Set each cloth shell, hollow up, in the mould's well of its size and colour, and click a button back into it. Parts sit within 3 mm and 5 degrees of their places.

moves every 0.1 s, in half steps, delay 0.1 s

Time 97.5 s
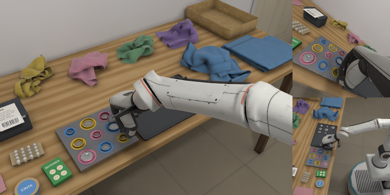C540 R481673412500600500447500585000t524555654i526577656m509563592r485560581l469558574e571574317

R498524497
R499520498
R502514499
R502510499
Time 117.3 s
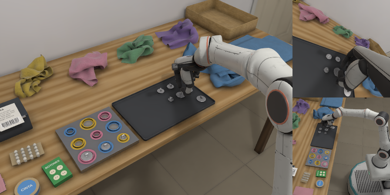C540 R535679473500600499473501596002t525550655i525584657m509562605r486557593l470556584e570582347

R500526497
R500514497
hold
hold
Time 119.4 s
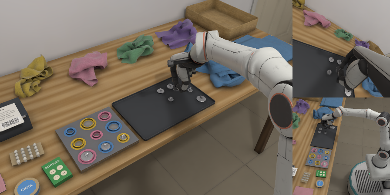C540 R527670467500600500470500596000t524555654i526577657m510562592r486558583l469558575e569579340

R421492438500492500500m500502499r499502499
R421494438500492500500
R419496438500492500500
R420498439498492501500
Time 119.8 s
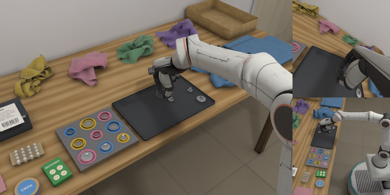C540 R509669454500600501465499594000t524555654i526577657m510564591r486560582l469559575e567577333

R420498439498492501500
R423498440498492501500
R423500440498492501500
R423504440498492501500
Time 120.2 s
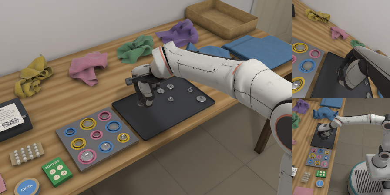C540 R492669440500600500459500591000t524555654i526577657m510564591r485560582l469559575e565576329

R422506443498492501500
R425506443498492501500
R436510452498492501500
R452514463498492501500
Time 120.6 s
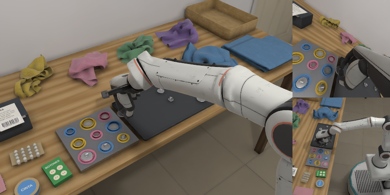C540 R476671428501600500454500589000t524555654i526577657m510564591r485560582l469559575e562576327

R471514477498494501500
R485512486500496503500
hold
hold
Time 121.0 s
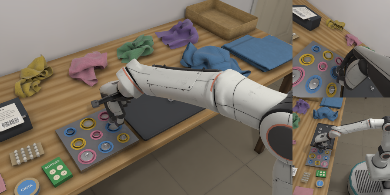C540 R471673425500600500451500587000t524555654i526577657m510564591r485560582l469559575e560577328

R503498500
hold
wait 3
R503498500
hold
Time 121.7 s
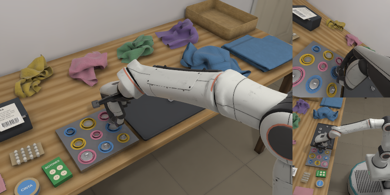C540 R471673425500600500451500587000t524555654i526577657m510564591r485560582l469559575e561577328

hold
hold
R502508499
R500518497
R500524497
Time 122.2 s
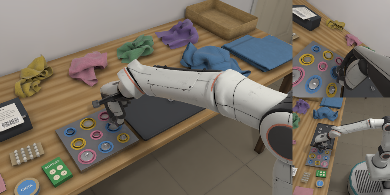C540 R471675425500600500451500587000t524555654i526577657m510564591r485560582l469559575e560577328

R500522497
R502516499
R502510499
hold
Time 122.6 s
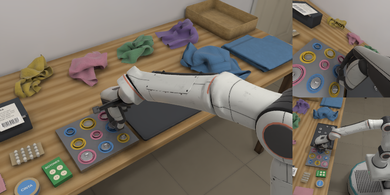C540 R471679425500600500451500587000t524555654i526577657m510564591r485560582l469559575e559577329

R502500499t501503499r500501499
hold
hold
R502500499t500502500i500498499
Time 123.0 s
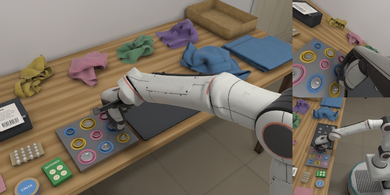C540 R471680425500600500451500587000t525554654i526576657m510564591r486560581l469559574e559577329

Rt499500500i500500501r500499500
R502498499t500499500i500501500
R502494499t500499500i500502500
R502484499t500498499i499503499
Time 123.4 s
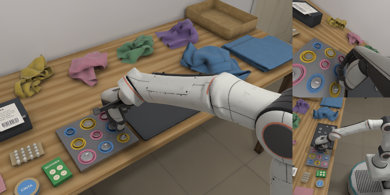C540 R471680424500600500451500587000t524553655i526577657m510564591r486559582l469559574e559577329

R501474502t500497499i499503499
R497476507t500496500i499505500m500500503r500499503l501498503
R492486513t500498500m500496506r500499506l501497504
R492496513m500497507r500499504l500499503
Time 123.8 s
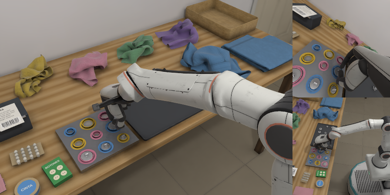C540 R470675426499600500451500587002t524549654i526582657m510563593r486559584l469557576e559577329

R493504510m499500504r500500503l500499502
R496510505m499500503r500500503l500500502
R500518500m500500503l501500502
R503522498m500500503r500500503l501500502
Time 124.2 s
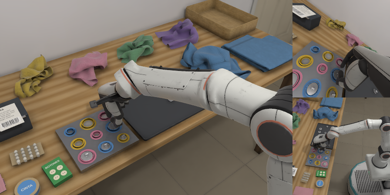C540 R469677428500600499451500587002t524549654i525584657m509561600r486558589l469556580e558578331

R502526496m500500503r500500503l501500502
R502534496m500500503r500500503l500500502
R502542496t501499504m500501503l500500503
R502550496r500499502
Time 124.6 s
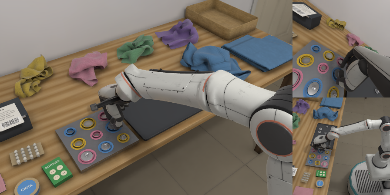C540 R469679427499600500451500587000t523551650i525584657m509560603r486558592l469556583e557578331

R502556496m500501502
Rt503498507
Rt503496510
R503552500t504495511
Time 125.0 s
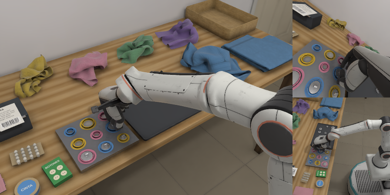C540 R469679426498600500451499587000t522552648i525584657m509561605r486557594l469556584e557578331

Rt504495512
R503548500t505494513
R497528502t505493513
R493506505
R493482505500500497500t505492511
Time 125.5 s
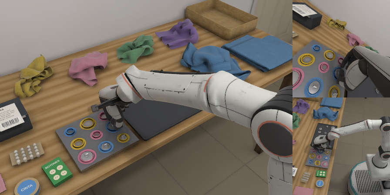C540 R469678427499600500451500587001t523551654i525584657m509561605r486557594l469556584e557578331

R498464504t506494508
R509456509503498500500t504496504
R526462516501496502500t498503495
R553474533500492500500t496505493
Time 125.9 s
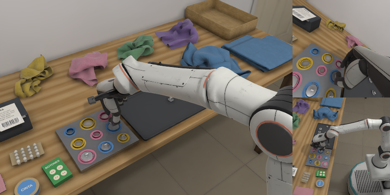C540 R469671429500600500450500587007t529544663i525584657m509561605r486557594l469556584e559578330

R576482551500488500500t496504494
R590488561500488503500t498502497
R592492560500488503500
R592494560500488500500t500500499
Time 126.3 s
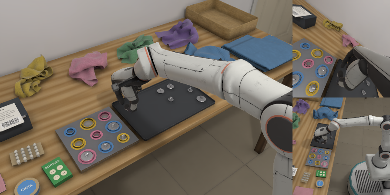C540 R486668440499600500443500582002t524550655i525584657m509561605r486557594l469556584e564577332

R589496559502490499500
R589500559502490499500
R589498559500488500500
R589500559500488500500
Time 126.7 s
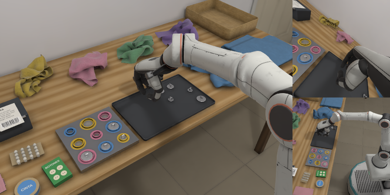C540 R505667454500600500436500577002t524550655i525584657m509561605r486557594l469556584e567579339

R589500559502490499500
R590500556502490499500
R590502556500488500500
R589504559500488500500
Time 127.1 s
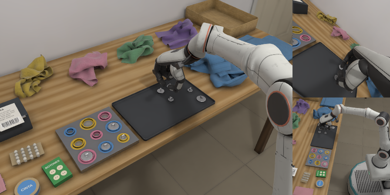C540 R524667467500600500430500572002t524550655i525584657m509561605r486557594l469556584e571582349

R586506559500490500500
R571508548502490499500
R557510535502490499500
R535512522502492499500
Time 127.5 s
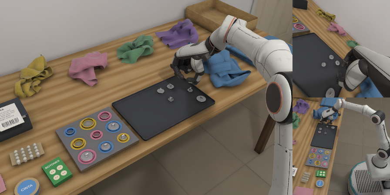C540 R541669479500600499424500565002t524550655i525584657m509561605r486557594l469556584e576589360

R521510512500494500500
R508506504
hold
hold
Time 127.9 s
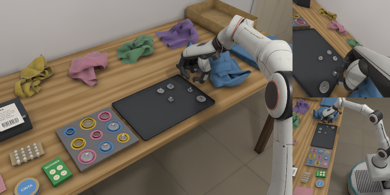C540 R545671482500600499422500562002t524550655i525584657m509561605r486557594l469556584e577591363

hold
hold
hold
R499498496
hold
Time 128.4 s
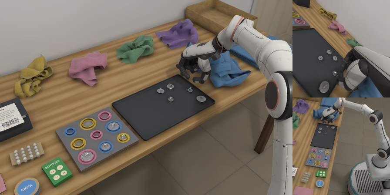C540 R545672481500600499422500562002t524550655i525584657m509561605r486557594l469556584e577590363

R498496497
hold
hold
R502514499
